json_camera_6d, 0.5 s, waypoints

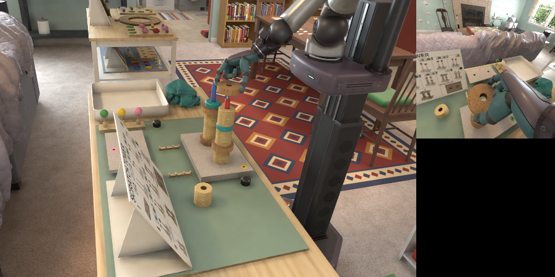R 71 -173 1149, -26 96 8, -91 -27 32, 49, tips 15 3 125, 15 91 126, 7 44 63, -10 42 56, -22 41 51. Base. Camera 773, 8 -86 -51
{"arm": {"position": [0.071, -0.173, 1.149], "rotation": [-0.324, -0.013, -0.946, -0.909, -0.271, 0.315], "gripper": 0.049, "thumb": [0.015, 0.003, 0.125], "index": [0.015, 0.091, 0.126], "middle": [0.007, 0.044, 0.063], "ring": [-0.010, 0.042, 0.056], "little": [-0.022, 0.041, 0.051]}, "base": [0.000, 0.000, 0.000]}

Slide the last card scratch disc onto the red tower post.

{"arm": {"position": [0.070, -0.162, 1.156], "rotation": [-0.322, -0.013, -0.947, -0.910, -0.271, 0.313], "gripper": 0.034, "thumb": [0.016, 0.015, 0.125], "index": [0.015, 0.080, 0.127], "middle": [0.007, 0.044, 0.063], "ring": [-0.010, 0.042, 0.057], "little": [-0.021, 0.042, 0.051]}, "base": [0.000, 0.000, 0.000]}
